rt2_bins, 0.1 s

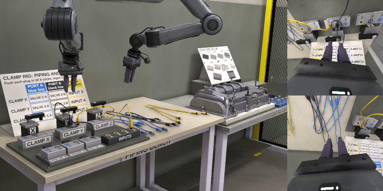R 184 -174 226, 22 7 -97, -31 95 0, 21. L 184 174 226, 21 -6 -97, 31 95 0, 20. Base. Camera -1072 971 537, 69 -69 -22, -70 -71 2

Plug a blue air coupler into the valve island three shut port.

0 128 128 123 126 134 128 198 128 128 128 128 128 128 200 128 128 128
